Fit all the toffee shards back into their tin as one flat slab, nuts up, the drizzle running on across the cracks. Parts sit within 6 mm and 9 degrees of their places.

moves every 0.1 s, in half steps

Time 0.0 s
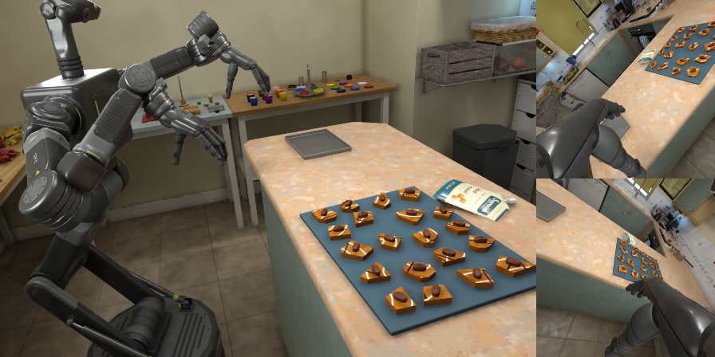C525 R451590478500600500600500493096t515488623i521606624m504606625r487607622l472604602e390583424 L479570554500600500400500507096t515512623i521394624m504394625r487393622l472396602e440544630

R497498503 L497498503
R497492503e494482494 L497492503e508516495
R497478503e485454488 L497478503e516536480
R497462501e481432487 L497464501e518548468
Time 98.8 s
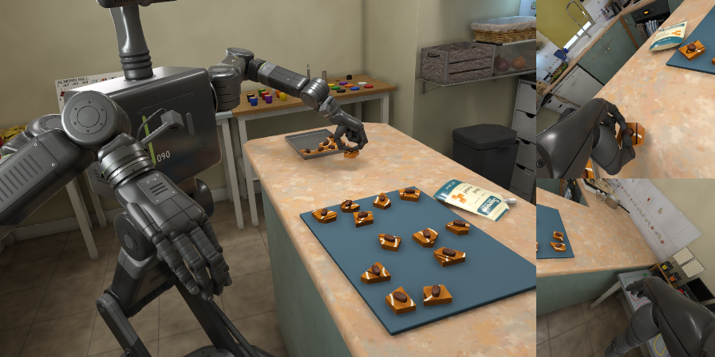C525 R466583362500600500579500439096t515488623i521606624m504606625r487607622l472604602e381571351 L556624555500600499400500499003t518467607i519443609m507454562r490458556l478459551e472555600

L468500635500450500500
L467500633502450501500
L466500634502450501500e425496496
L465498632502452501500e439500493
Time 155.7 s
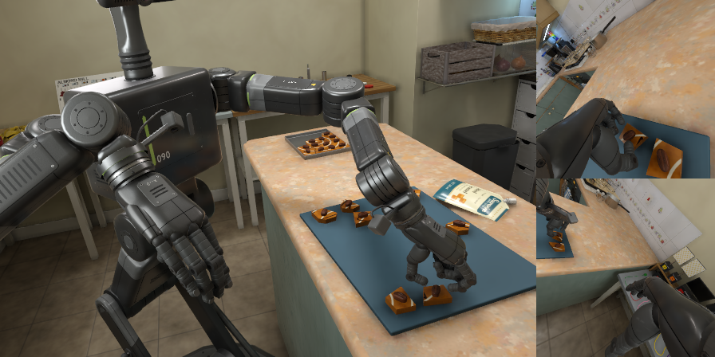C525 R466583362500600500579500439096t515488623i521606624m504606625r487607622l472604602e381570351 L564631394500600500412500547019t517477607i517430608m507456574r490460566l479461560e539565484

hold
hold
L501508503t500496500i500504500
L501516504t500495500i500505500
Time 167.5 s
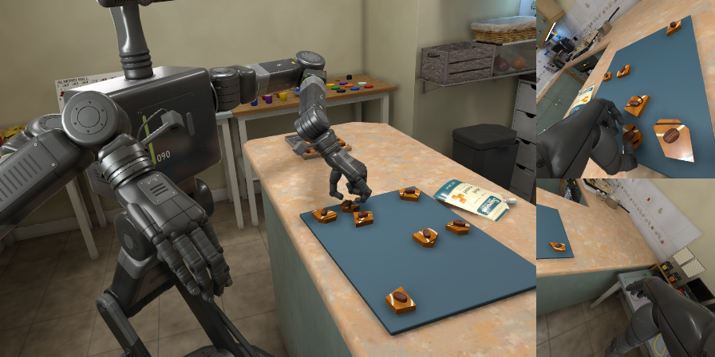C525 R466583362500600500579500439096t515488623i521606624m504606625r487607622l472604602e381570351 L541631481500600500418500557018t517477607i517430608m506457574r490460566l479461560e527561572

L501498504
hold
hold
hold
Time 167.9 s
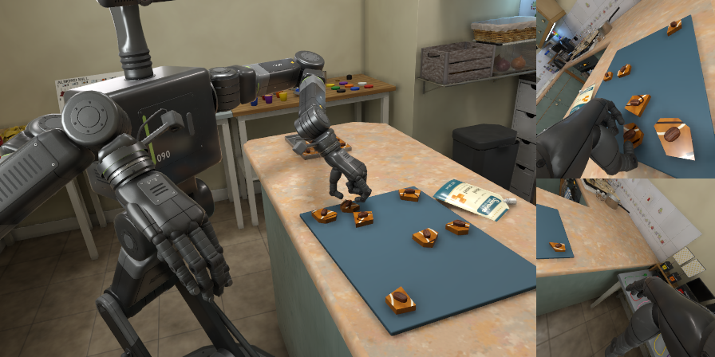C525 R466583362500600500579500439096t515488623i521606624m504606625r487607622l472604602e381570351 L541631482500600500418500557018t517477607i517430608m506457574r490460566l479461560e526561573

L500508500500502500500t501497500i501503500
L502518501t501495500i501505500
L502518501
Lt500497500i500505500
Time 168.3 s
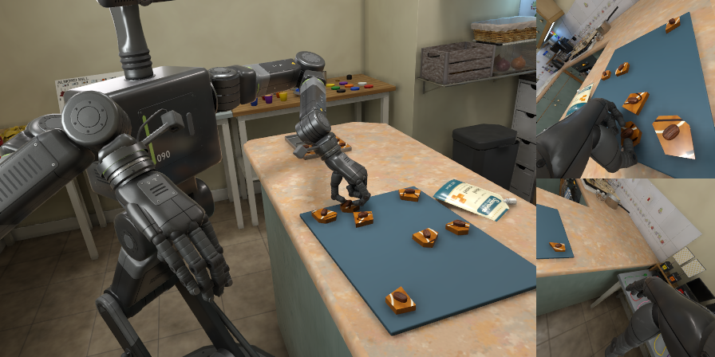C525 R466583362500600500579500439096t515488623i521606624m504606625r487607622l472604602e381570351 L542633482500600500419500558011t517472607i518435608m506457574r490460566l479461560e527561572

Li500505500
Lt500498500i500505500
Lt500497500i500505500
Lt500497500i500505500
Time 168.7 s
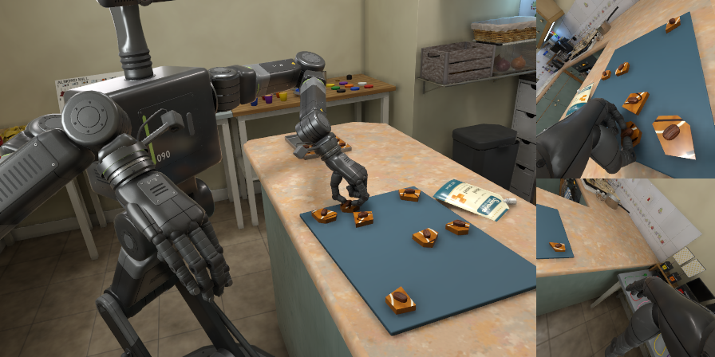C525 R466583362500600500579500439096t515488623i521606624m504606625r487607622l472604602e381570351 L542633482500600500419500558006t517469607i518440608m506457574r490460566l479461560e527561572

Lt500496500i500505500
Li501505500
Lt500500499i500502499
L500494500t501497497i501504497m500500498r500500498l500500498
L500482500t501493496i501506495m500500497r500500497l500500497
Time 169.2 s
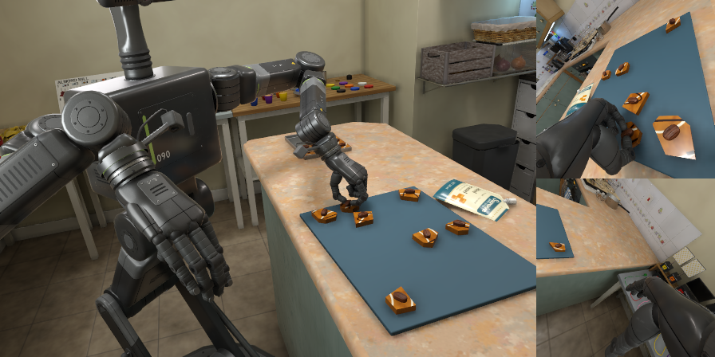C525 R466583362500600500579500439096t515488623i521606624m504606625r487607622l472604602e381570351 L542633482500600500419500558003t517468607i518443608m506457573r490460566l479461559e527561572

L503468514500502500500i501507496m500500497r500500497l501500497
L513456541500506500500t501492497i502509496m500500497r500500497l501499497
L522458578500510500500m500500497r500500497
Re500502500 L532468612500514500500t500494497i501508496m500500497r500500497l500500498e372492600
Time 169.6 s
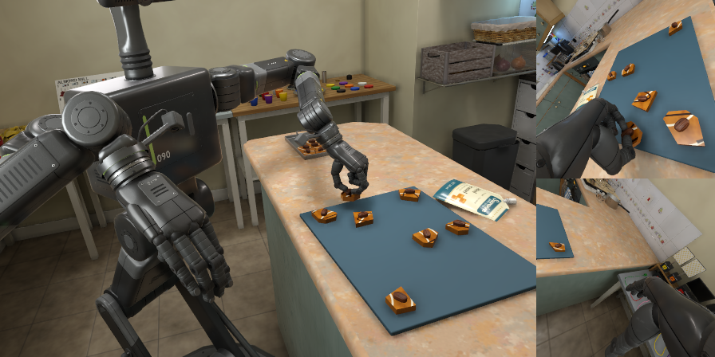C525 R466583362500600500579500439096t515488623i521606624m504606625r487607622l472604602e381570351 L544626489500600500421500561002t518467607i519443609m506457569r490460562l479460555e518559581

L534484634500516500500m500500497r500500497l500500498
L535492643499518502500t500493496i501508495m500500497l500500498
L533498644500520500500t500492496m500500497r500499497l500499498e377478551
L531498643500520500500m500500497l500499498e393478536
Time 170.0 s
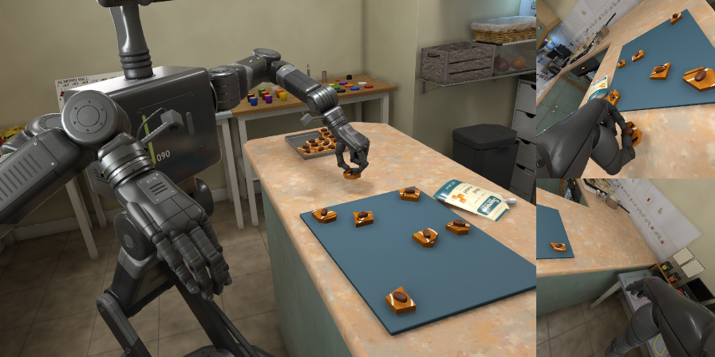C525 R466583362500600500579500439096t515488623i521606624m504606625r487607622l472604602e381570351 L550624516499600500428500569002t518467607i518443609m506457565r490460559l479460553e492557596

L528500646501520498500i502509495m500499498e406488525
L520498644500520500500r500499499l500499499e422502516
L513498645500520500500e432518511
L505498644500520500500e440530508
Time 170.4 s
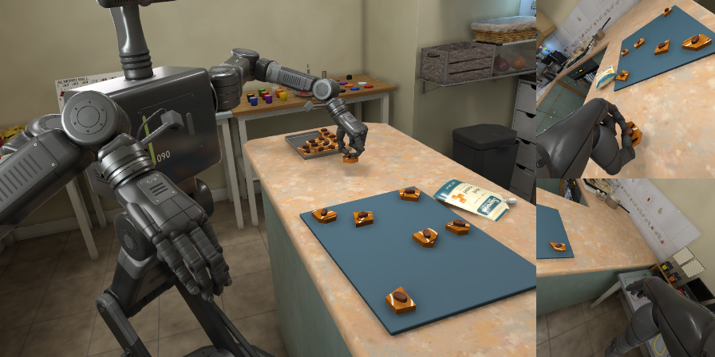C525 R466583362500600500579500439096t515488623i521606624m504606625r487607622l472604602e381570351 L554624544500600499437500577003t518467607i519443609m506456563r490458557l478459551e475557600

L498500646502520501500m500499499r499499499e449534505
L490500643502520501500
L483498645502520501500
L478498641500520500500
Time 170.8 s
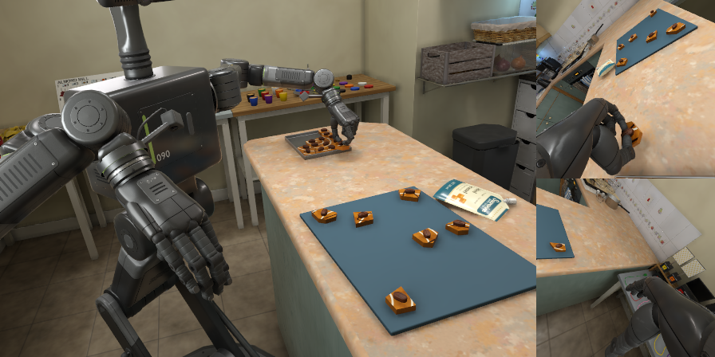C525 R466583362500600500579500439096t515488623i521606624m504606625r487607622l472604602e381570351 L552624573500600499447500585003t518467607i519443609m506455562r490458556l478458551e467563600

L471498643500520500500
L467498643502520501500
L461500641503520499500
L459502636503518499500
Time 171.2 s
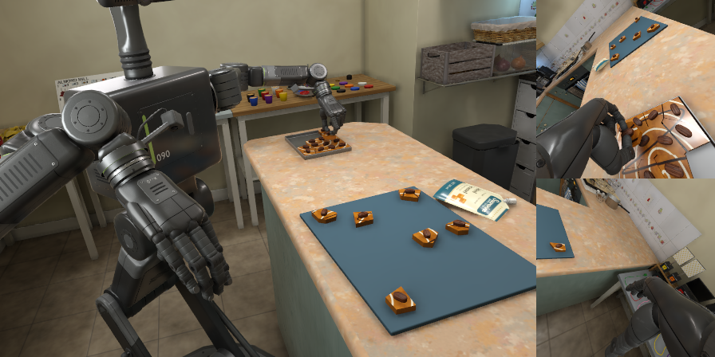C525 R466583362500600500579500439096t515488623i521606624m504606625r487607622l472604602e381570351 L546624600500600499458501591003t518467607i519443609m506455562r490458556l478458551e468565600

L460506626502516501500
L465512608504514501500
L473516580504512501500
L485518548504508501500
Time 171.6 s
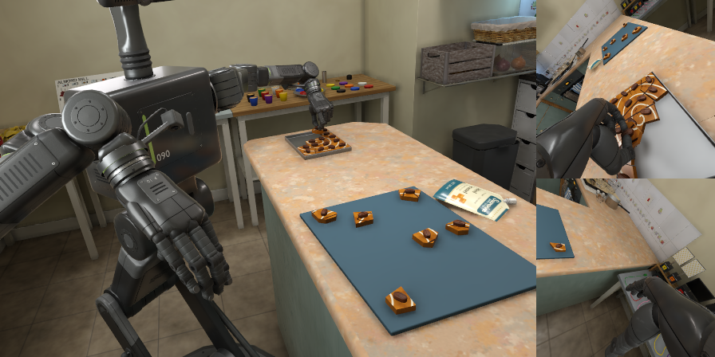C525 R466583363500600500579500439096t515488623i521606624m504606625r487607622l472604602e381570351 L538627622501600499466502594003t518467607i519443609m506455562r490458556l478458551e476567599

L492516521
L498508506
hold
hold
